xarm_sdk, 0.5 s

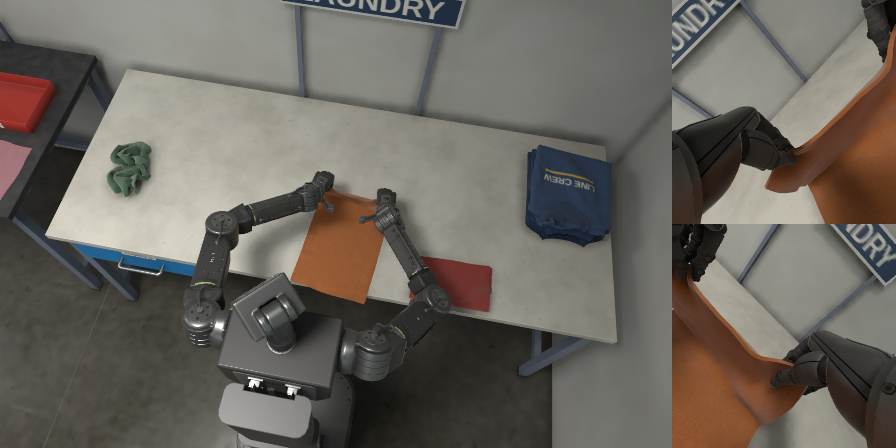R 678 -176 910, 31 4 -95, 94 12 31, 0, tips 14 33 106, 19 46 107, 4 44 107, -11 38 103, -23 40 92. L 700 7 916, 30 -8 -95, -92 23 -31, 0, tips 12 -32 106, 17 -42 105, 3 -41 107, -11 -38 102, -23 -40 92. Base. Camera -220 -154 2467, 45 6 -89, 18 -98 2
right.set_servo_cartesian([677.8, -176.2, 910.3, 161.7, -0.1, 97.1])
right.set_gripper_position(0)
right.move_thumb(14.5, 33.1, 106.1)
right.move_index(18.7, 46.4, 106.7)
right.move_middle(4.5, 44.1, 107.4)
right.move_ring(-10.7, 38.0, 102.7)
right.move_little(-23.5, 39.7, 92.1)
left.set_servo_cartesian([699.7, 7.4, 915.9, -161.7, 0.0, -104.2])
left.set_gripper_position(0)
left.move_thumb(12.0, -31.6, 105.8)
left.move_index(16.6, -42.4, 105.5)
left.move_middle(3.2, -40.7, 106.9)
left.move_ring(-10.6, -37.9, 101.9)
left.move_little(-23.5, -40.4, 91.7)
base.move(0.0, 0.0, 0.0)

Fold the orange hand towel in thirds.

right.set_servo_cartesian([639.7, -172.8, 900.2, 158.1, 0.0, 97.1])
right.set_gripper_position(5)
right.move_thumb(15.5, 63.5, 93.4)
right.move_index(15.9, 27.1, 98.6)
right.move_middle(4.2, 32.9, 101.7)
right.move_ring(-10.7, 37.8, 102.6)
right.move_little(-23.4, 39.7, 92.1)
left.set_servo_cartesian([661.9, 11.2, 902.3, -157.8, 0.0, -104.1])
left.move_thumb(15.5, -59.9, 93.3)
left.move_index(16.4, -27.8, 99.7)
left.move_middle(3.9, -31.3, 101.9)
left.move_ring(-10.6, -38.4, 101.7)
base.move(0.0, 0.2, 0.0)
